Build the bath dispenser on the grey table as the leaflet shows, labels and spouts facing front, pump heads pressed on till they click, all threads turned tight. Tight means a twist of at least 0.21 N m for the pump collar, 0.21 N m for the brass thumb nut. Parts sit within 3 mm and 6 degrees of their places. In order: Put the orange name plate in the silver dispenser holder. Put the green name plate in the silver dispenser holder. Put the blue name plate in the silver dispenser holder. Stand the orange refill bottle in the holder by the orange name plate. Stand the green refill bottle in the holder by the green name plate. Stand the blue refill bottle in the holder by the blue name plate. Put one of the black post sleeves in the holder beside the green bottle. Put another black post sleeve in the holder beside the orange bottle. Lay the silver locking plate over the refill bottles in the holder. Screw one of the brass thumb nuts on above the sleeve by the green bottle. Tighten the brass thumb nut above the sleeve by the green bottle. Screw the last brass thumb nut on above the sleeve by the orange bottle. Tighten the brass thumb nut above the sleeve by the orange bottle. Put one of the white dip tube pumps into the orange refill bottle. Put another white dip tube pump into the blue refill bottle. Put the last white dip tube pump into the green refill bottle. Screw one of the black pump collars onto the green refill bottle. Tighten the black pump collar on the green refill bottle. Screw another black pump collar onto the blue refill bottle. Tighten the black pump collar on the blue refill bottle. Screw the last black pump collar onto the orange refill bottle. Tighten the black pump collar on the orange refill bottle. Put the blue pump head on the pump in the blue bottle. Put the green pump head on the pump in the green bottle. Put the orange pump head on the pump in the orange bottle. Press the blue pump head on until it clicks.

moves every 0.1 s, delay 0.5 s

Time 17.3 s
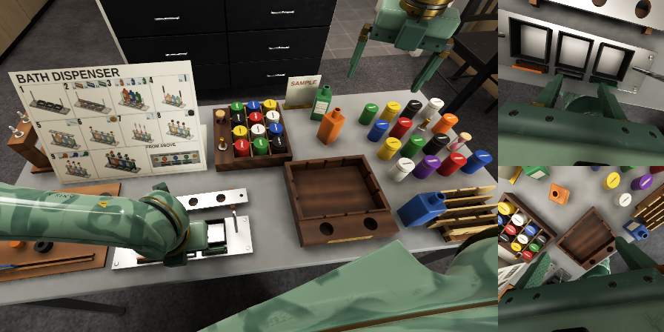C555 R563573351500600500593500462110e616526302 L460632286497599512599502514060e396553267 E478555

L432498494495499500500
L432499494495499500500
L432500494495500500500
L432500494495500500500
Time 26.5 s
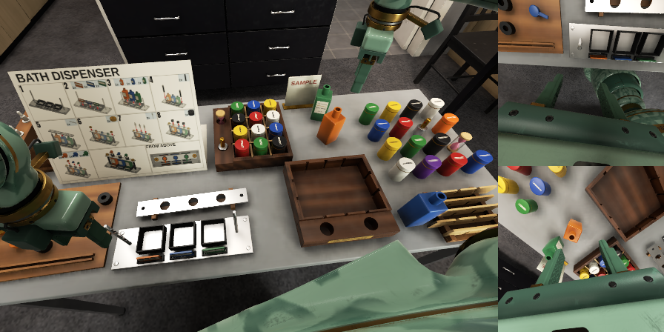C555 R561589372500600499454499411060e604529315 L425599279498600494600502495060e373525238 E478555

R500500500 L443473493500509500500
L444476493501509500500
L450484493501508500500
L460490494501507501500
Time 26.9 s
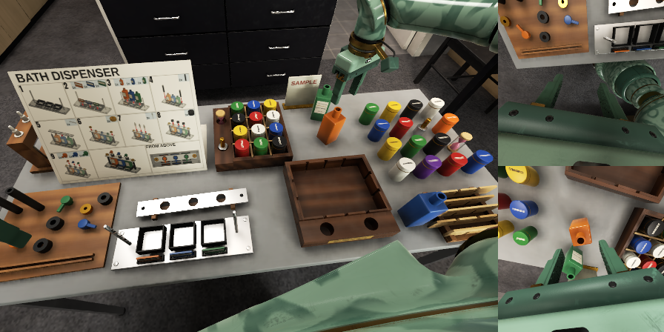C555 R560606379500600499417500445060e599536319 L403586276498600497598501481060e367524216 E478555

L477496496
hold
L498500499
hold
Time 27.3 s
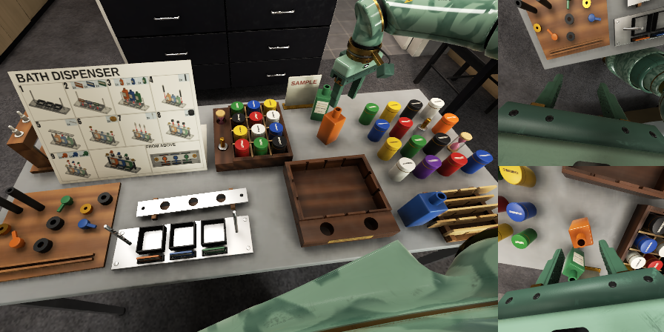C555 R560608379500600500416500446060e599537319 L380574273499600499595500469060e366526203 E478555

R500498500500502500500
R500491500500509501500 L500500500
R500485500501519501500
R500486500502532501500
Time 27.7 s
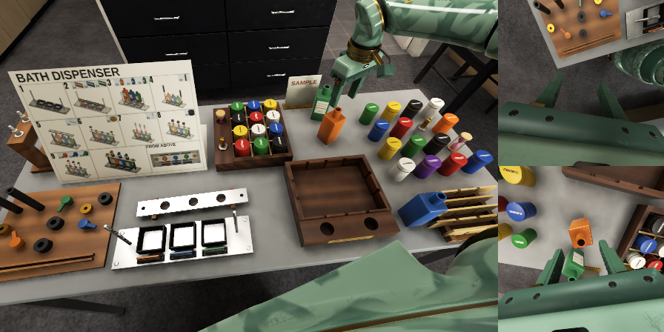C555 R560608379500600500416500446060e599537319 L369572271499600500593501463060e366527200 E478555

R500490501503542501500
R500494501503547501500
R500497501503549500500
R500499501503549499500
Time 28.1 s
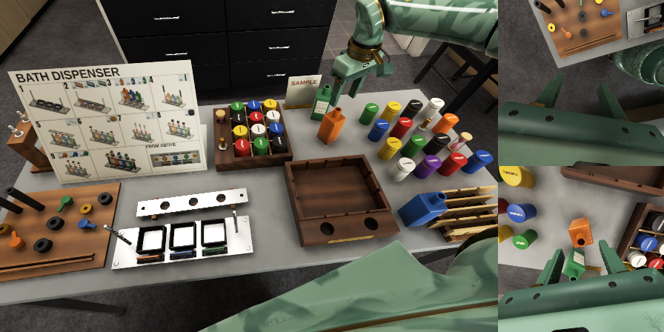C555 R560606379500600500413500451060e599537319 L369572271499600500593501463060e366527200 E478555

R501500500503549499500e497499503
R501501500503548498500
R501501500502548498500
R501503500502549497500
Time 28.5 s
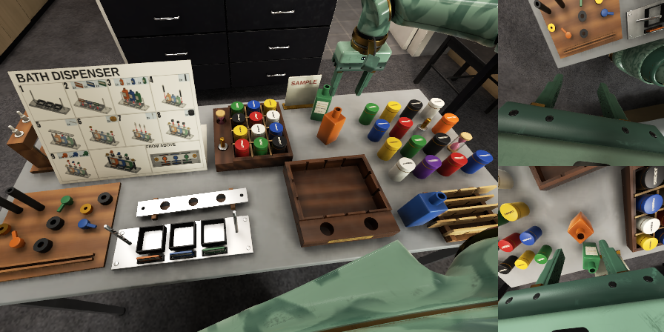C555 R560602380499600504400499504060e601536318 L369572271499600500593501463060e366527200 E478555

R501503500501549497500
R501505499501548497500
R500505499500548497500
R500506498500549497500
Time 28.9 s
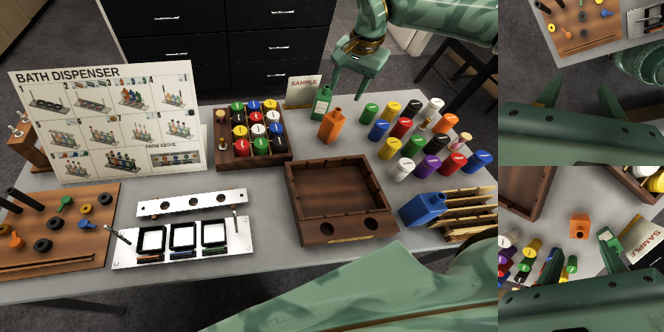C555 R560602380505600506427499568060e600537318 L369572271499600500593501463060e366527200 E478555

R500508498499549497500
R500510498498548497500
R499511498498545497500
R498513498498536498500
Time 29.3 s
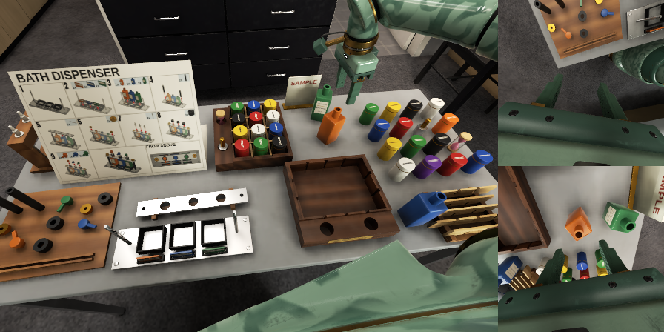C555 R561604380512599502489500599060e596539321 L369572271499600500593501463060e366527200 E478555

R499513499499525499500
R500508499500513500500
hold
hold
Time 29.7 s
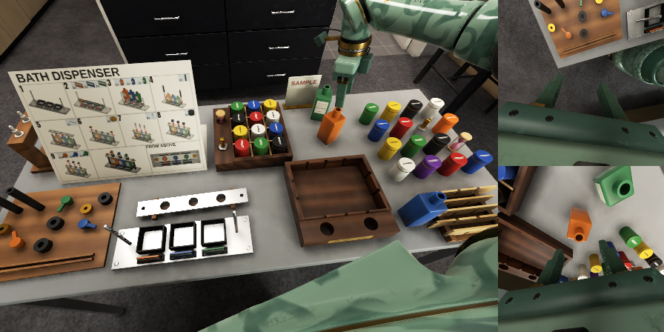C555 R561607379513599490557501582060e591542324 L369572271499600500593501463060e366527200 E478555

R500500500
hold
R500501500500500500540
R500507500500500500540
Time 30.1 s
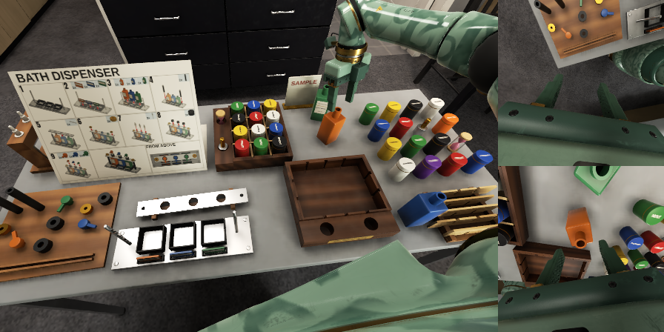C555 R560612379510598483584501554060e588545325 L369572271499600500593501463060e366527200 E478555

R501515500499500499536
R501518499
R500516499
R500509499
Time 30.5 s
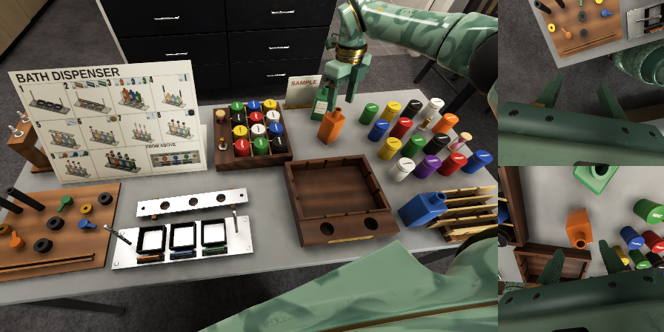C555 R560612379510598483584501554060e588546325 L369572271499600500593501463060e366527200 E478555

hold
hold
hold
hold
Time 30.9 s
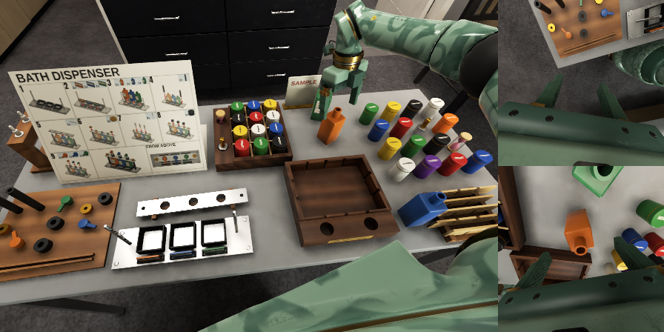C555 R560617379511598482584501554107e586548325 L369572271499600500593501463060e366527200 E478555

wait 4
R501507499
R501514499
R500517500
R499515500
R500509499
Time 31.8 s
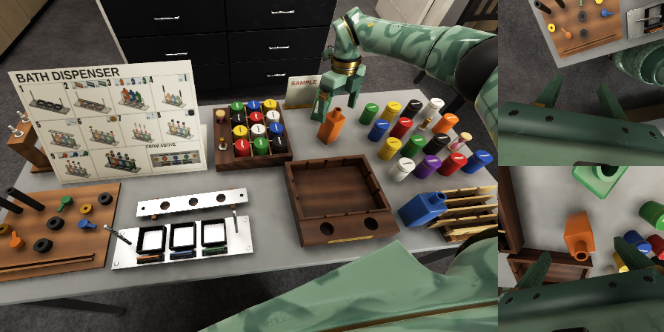C555 R560620379511598482584500554107e586549325 L369572271499600500593501463060e366527200 E478555

hold
hold
hold
R500500500500500500460
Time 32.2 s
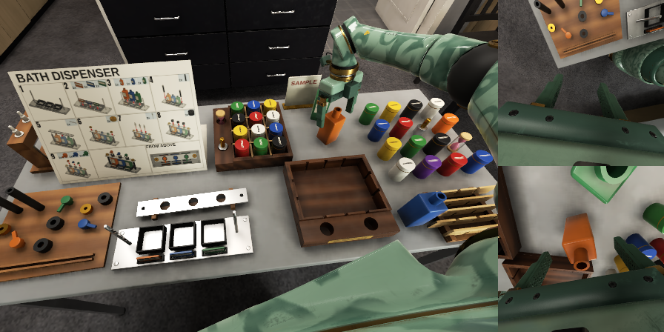C555 R560625379511598482584501554107e584552325 L369572271499600500593501463060e366527200 E478555

R500500500500500500460
R500499500500500500460
R500499500500500500470
hold
hold
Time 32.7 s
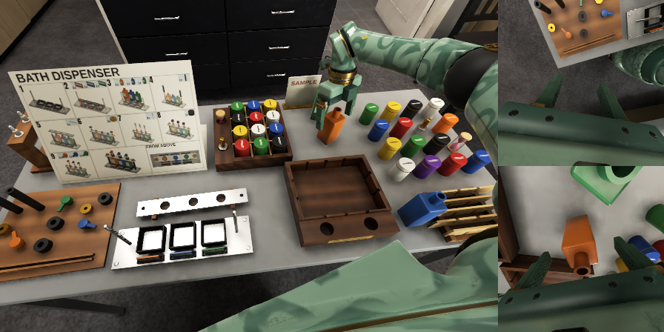C555 R560627379511598482584501554107e584553325 L369572271499600500593501463060e366527200 E478555

R499492499
R498478498500498500500
R491463493500490500500
R480454484500478500500
